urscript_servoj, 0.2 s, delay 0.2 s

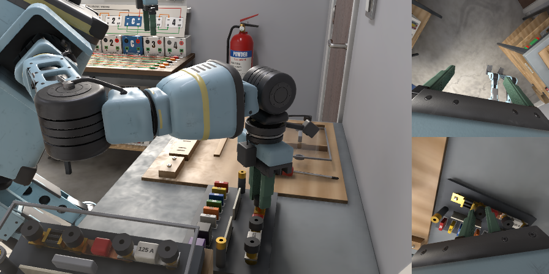R joints 75 86 -41 94 -93 94 1, 427 -576 864, -1 0 -100, 10 -99 0, 24. L joints 13 120 35 113 121 -91 37, 418 369 1046, 0 0 -100, 0 -100 0, 110. Torso joints 341. Base. Camera 128 -1147 1255, 29 87 -39, 95 -32 0
servoj([1.3138, 1.4981, -0.7157, 1.6403, -1.6173, 1.6339, 0.0141]) # right
rq_move(199) # right
servoj([0.2207, 2.0907, 0.6142, 1.9668, 2.1099, -1.5810, 0.6431]) # left
rq_move(0) # left
set_torso([0.341])
set_base([0.000, 0.000, 0.0000])

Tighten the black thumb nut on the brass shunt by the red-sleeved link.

servoj([1.2897, 1.4950, -0.6886, 1.6418, -1.6281, 1.6267, 0.9060]) # right
rq_move(207) # right
servoj([0.2180, 2.0931, 0.6147, 1.9648, 2.1105, -1.5797, 0.6424]) # left
set_base([0.000, 0.000, 0.0001])
